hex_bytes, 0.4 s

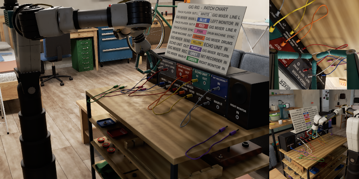R 92 432 1574, 35 91 21, -79 17 59, 16, tips 0 -15 168, 13 7 167, -13 7 167. Base. Camera 569, -1 31 95, 100 2 0

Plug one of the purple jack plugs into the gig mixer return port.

A4A3E58037E17FB7C0E7A800800800800800800800800800800800800
